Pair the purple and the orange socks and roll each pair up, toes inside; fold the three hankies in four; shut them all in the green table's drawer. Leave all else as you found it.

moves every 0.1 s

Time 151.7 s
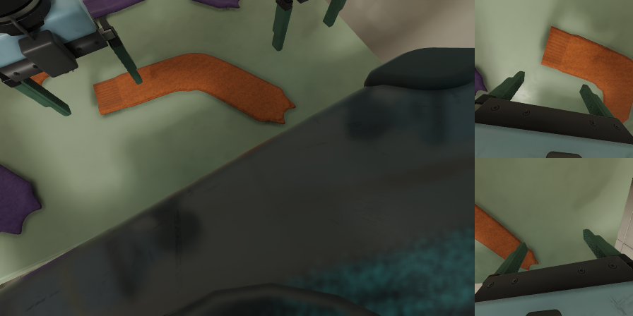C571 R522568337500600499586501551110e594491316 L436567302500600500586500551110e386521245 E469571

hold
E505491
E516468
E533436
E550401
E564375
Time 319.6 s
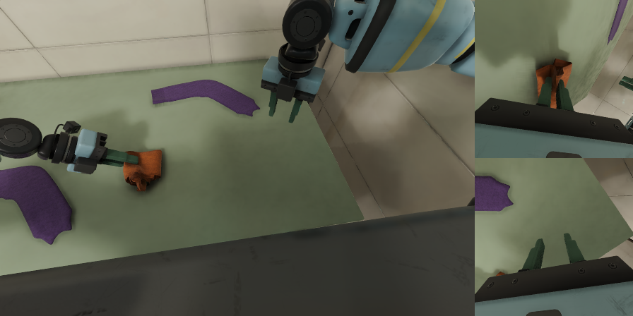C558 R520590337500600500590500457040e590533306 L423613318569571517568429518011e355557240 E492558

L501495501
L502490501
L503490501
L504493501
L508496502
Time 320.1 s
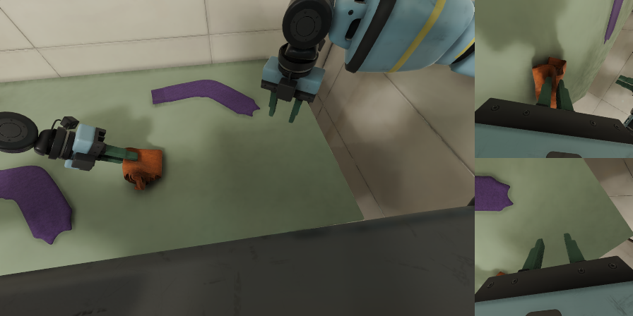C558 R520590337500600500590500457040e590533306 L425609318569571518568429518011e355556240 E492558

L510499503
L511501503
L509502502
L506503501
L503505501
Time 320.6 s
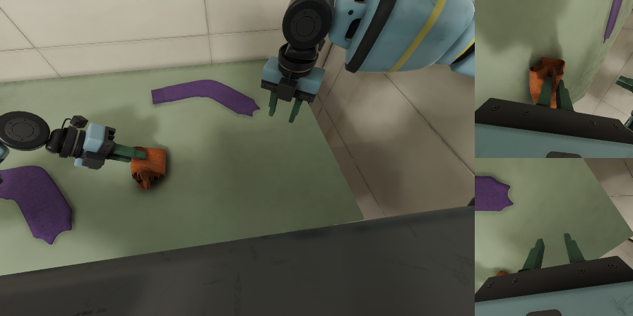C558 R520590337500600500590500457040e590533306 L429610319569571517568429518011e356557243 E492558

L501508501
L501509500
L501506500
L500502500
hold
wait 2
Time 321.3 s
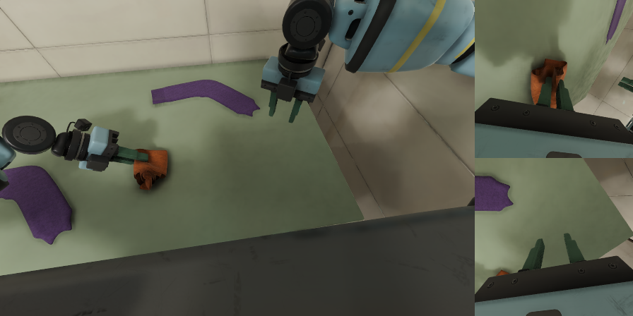C558 R520590337500600500590500457040e590533306 L429613320569571517568429518011e357558243 E492558

L501500500500500500510
L502500500
L504499501500500500506
L503498501
L501496500
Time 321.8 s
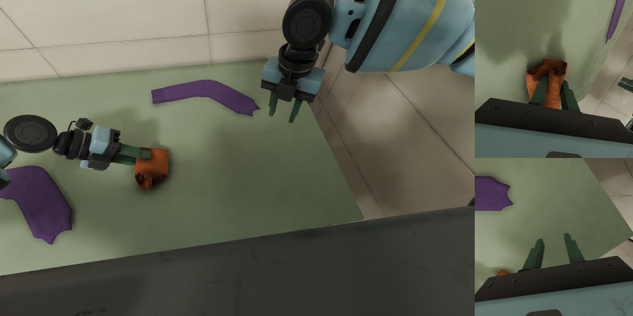C558 R520590337500600500590500457040e590533306 L430612320569571517568429518026e357558244 E492558

L495491499
L489487497
L485483496
L486483496500501501507
L491485498500505505500
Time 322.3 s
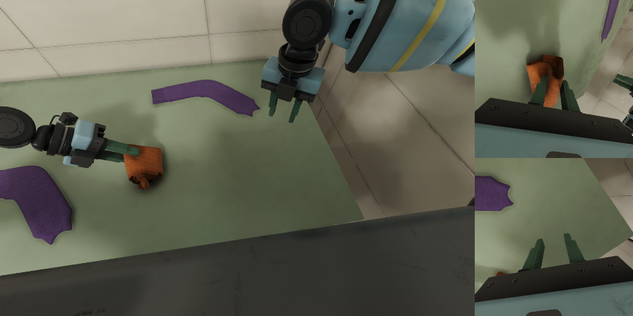C558 R520590337500600500590500457040e590533306 L425605318568571517569430517030e355555240 E492558

L496488498500509509511
L499491498500511511500
L499491497500512512507e504489514
L499492497500512512500
L499492497500512512507
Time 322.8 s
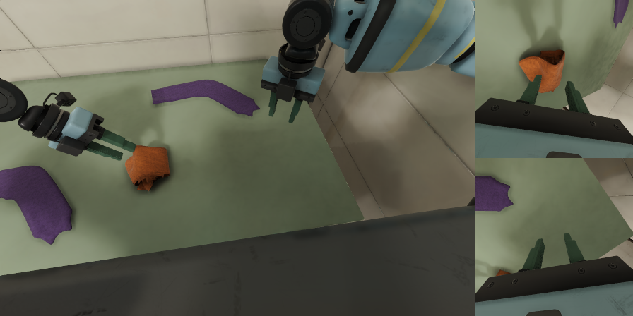C558 R520590337500600500590500457040e590533306 L424600317555583505583444502048e356550247 E492558

L499493497500511512500
L499493497501511512508
L500494496501512512500
L500495496500512512507
L499496497500511512500
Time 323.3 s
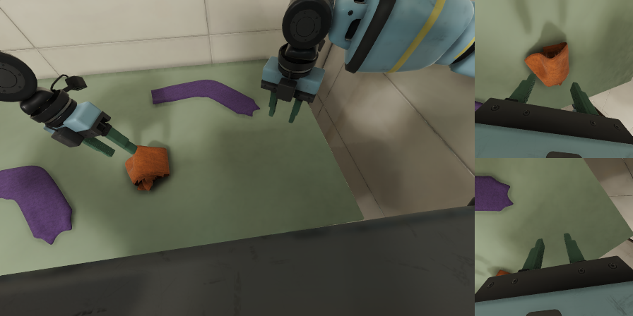C558 R520590337500600500590500457040e590533306 L423597315536593496592464483070e360546254 E492558

L499497498500511512504
L500498498501513509500
L502498498502515505505
L502498498503515503500
L502498498503515502504
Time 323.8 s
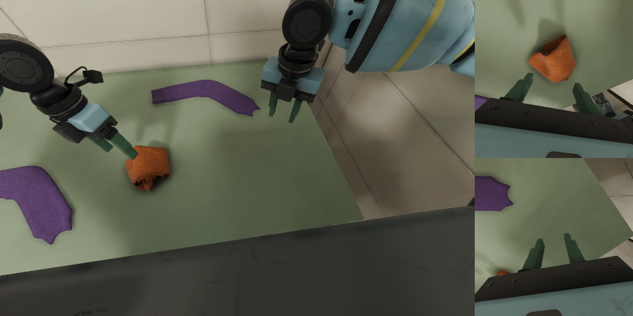C558 R520590337500600500590500457040e590533306 L423595314521598492589478459079e363544259 E492558

L503499498503515502500e503494505
L504499499503516503505
L504498499503516503500
L504498499503515503504
L504499499503515503500
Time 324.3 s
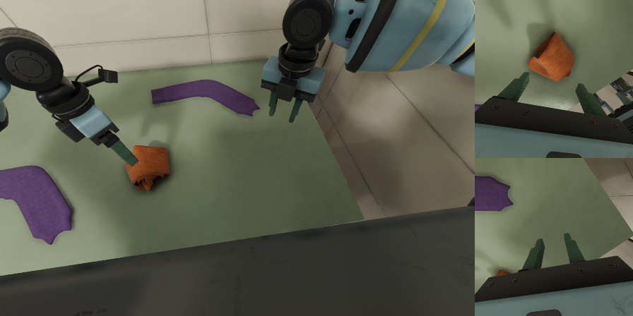C558 R520590337500600500590500457040e590533306 L425594313514599493574485434092e365542262 E492558

L505499499503515503505
L505499499503515503500
L505499499503515503504
L506499499503515503500
L506499499503516503504
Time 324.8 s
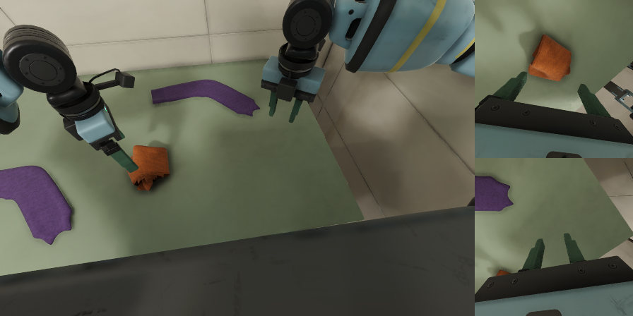C558 R520590337500600500590500457040e590533306 L428594313507600495556492417101e367542265 E492558

L506499499503516503500
L507500500503515502505
L507500500503515502500
L507500500503514503500
L504500500502509502500
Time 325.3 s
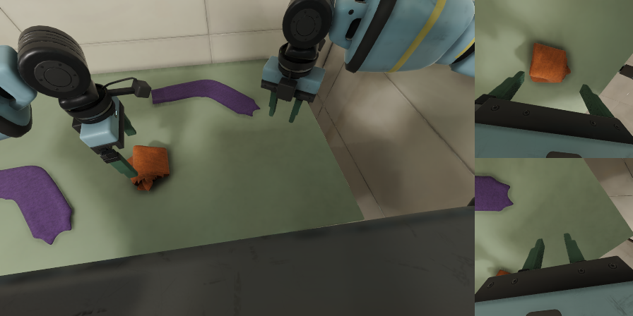C558 R520590337500600500590500457040e590533306 L432593313501600500527500404110e369542267 E492558

hold
hold
L501503495505500501500e497497496
L503506491510499503500
L503507489513499503500
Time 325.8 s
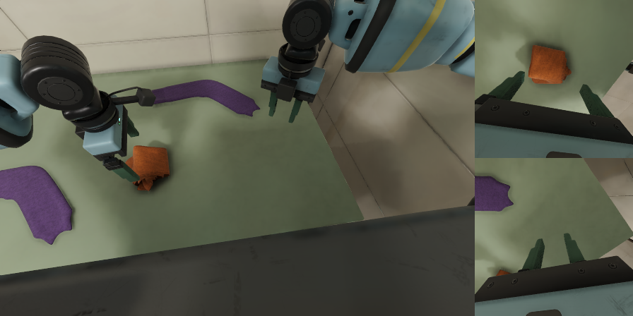C558 R520590337500600500590500457040e590533306 L433595311498600508524508403110e368541266 E492558

L502509490512500503500
L501509493512500503500
L501509494512500503500
L502509495513500503500
L501509497513500503500
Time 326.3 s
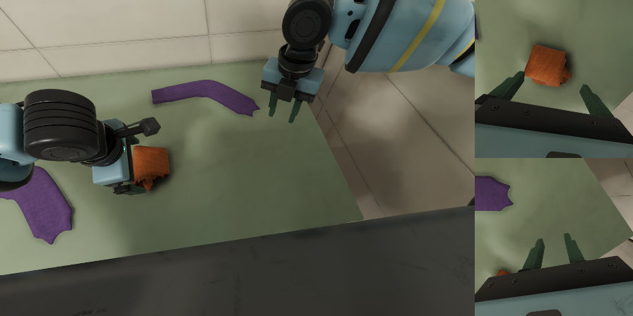C558 R520590337500600499590500457040e590533306 L433600307492595531523532408110e366545263 E492558

L500509499512499503500
L500510500511499503500
L500512501507500502500
L500515501
L500515502
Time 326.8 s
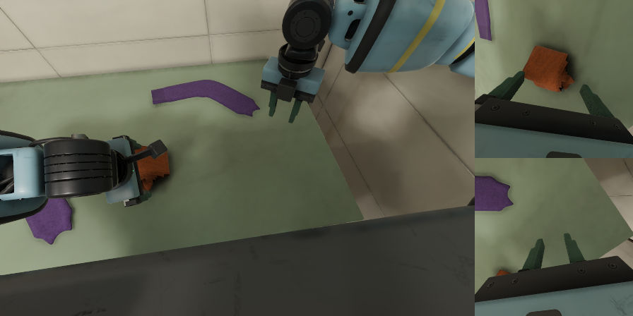C558 R520590337500600500590500457040e590533306 L433605307488588545522547414110e366550263 E492558

L500516503e501505501
L499514504
L499509504
L499505505
L498502506499500499500
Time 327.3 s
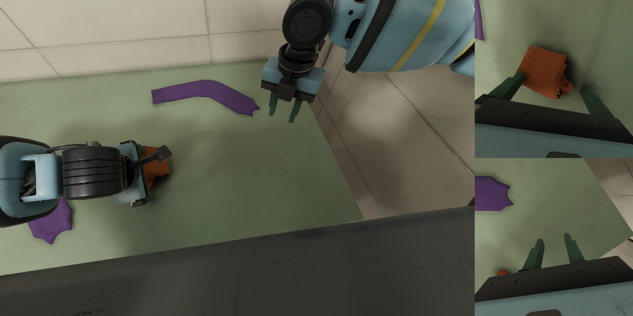C558 R520590337500600500590500457040e590533306 L433611309488589545522546414110e367552263 E492558

L497501509498500499500
L497500511
L497501512498500500500
L497501512
L497500512499500499500
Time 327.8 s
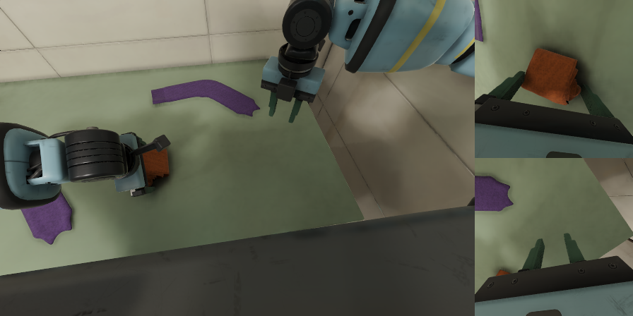C558 R520590337500600500590500457040e590533306 L431612315489590542523543413110e367551263 E492558

L498501510498500499500
L498502508494500498500
L499504505489500497500
L499505504487500497500
L500506504487500497500
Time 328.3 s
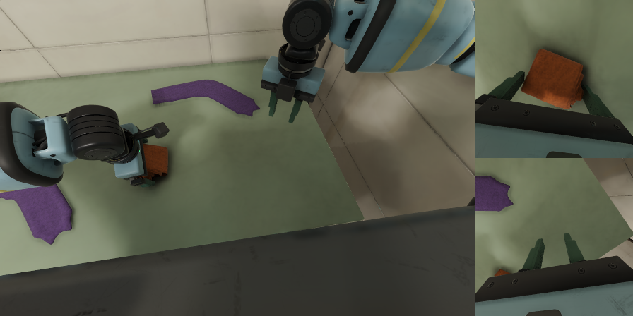C558 R520590337500600500590500457040e590533306 L431614318493595529524530408110e368550265 E492558

L500507504487500497500e505497507
L499508503487500497500
L500508502487500497500
L500508501488500496500
L500505501493500498500
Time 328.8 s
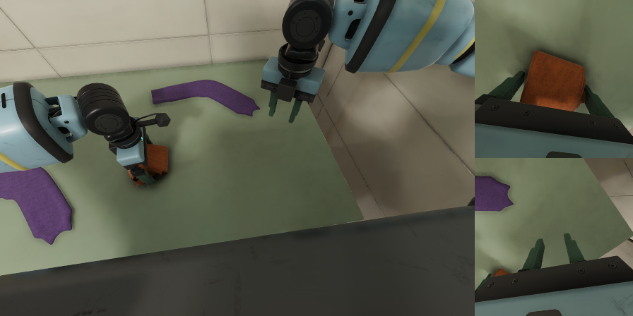C558 R520590337500600500590500457040e590533306 L431617320498600507525507404110e372551269 E492558

hold
L500500500500500500500
hold
hold
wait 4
L499501500500500500494
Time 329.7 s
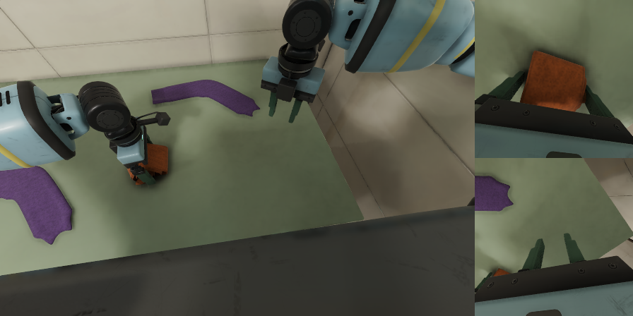C558 R520590337500600500590500457040e590533306 L430618320499600503525503403110e373551270 E492558

L499502500499500500487
L499502499
L499501499499501500494
L499501499
L499501500500500500493
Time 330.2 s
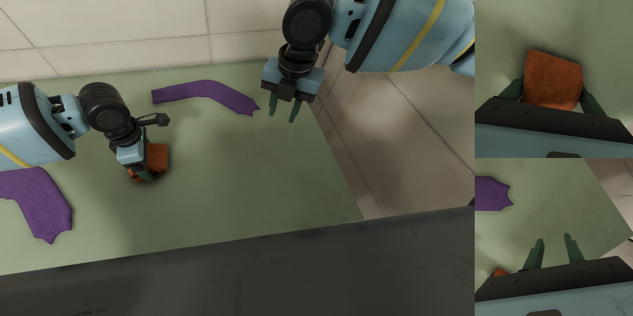C558 R520590337500600500590500457040e590533306 L430619320499600502524502403091e373551270 E492558

L499501500499500500500
L499501500499500500493
hold
L500501500499500499500
hold
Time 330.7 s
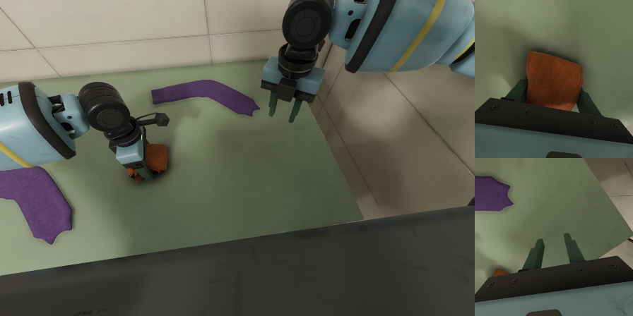C558 R520590337500600500590500457040e590533306 L430619320500600500525500403077e373552270 E492558

L500500499500500500500
hold
L500501500500500500511
hold
L500500500
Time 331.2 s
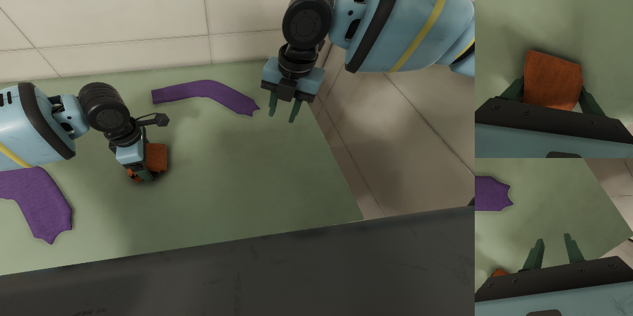C558 R520590337500600500590500457040e590533306 L430619320500600501525501403088e372552270 E492558

hold
L500500500500500500511
hold
L500500500500500500511
hold
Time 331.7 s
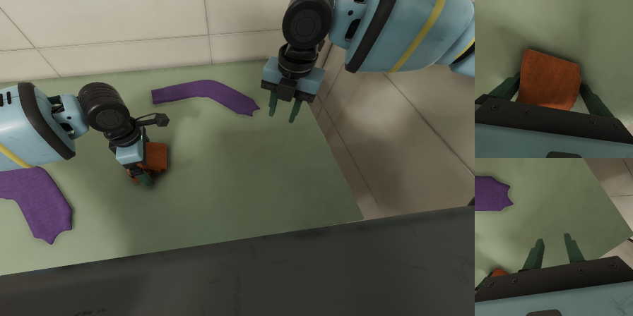C558 R520590337500600500590500457040e590533306 L430619320500600501525501403110e372552269 E492558

L500498500
L500493500
L500485500
L500473500
L500463500e498481501
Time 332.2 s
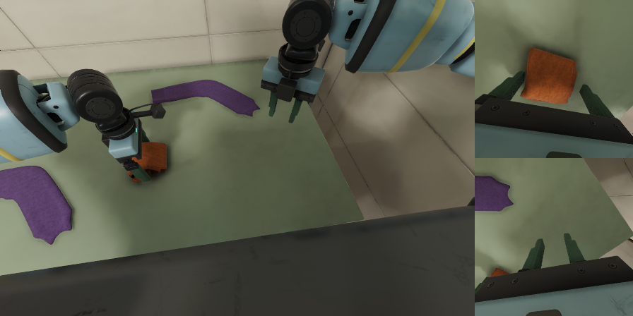C558 R520590337500600500590500457040e590533306 L430611319500600501525501403110e372549269 E492558

L500455500e498477501
L500453500e498478500
L500469500
L500490500
L500500500
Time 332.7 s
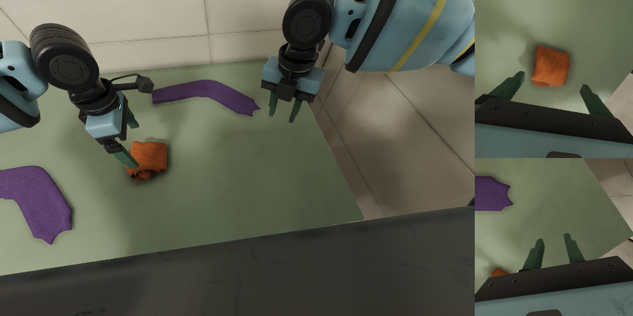C558 R520590337500600500590500457040e590533306 L430595320500600501525501403110e371540269 E492558

hold
L500500501500499500493
R497500503500501500500 L500497505500494500500
R494500507500502500500 L499495510500488500487
R493500509500502500500 L498494513500486500500
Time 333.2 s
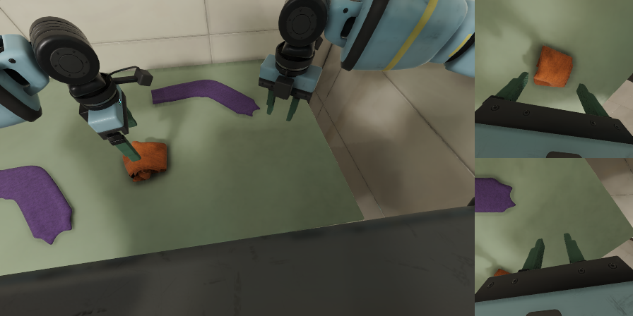C558 R518590339500600499589500455040e589533306 L429594322500600501536500407096e372540270 E492558

R493501509500502500497 L498494514499485500492
R493501508500502500497 L499494514499485500500
R493500508 L499495513500485500493
R494500508500502500500 L498496513500485500500
R494501508 L498496513500485500493
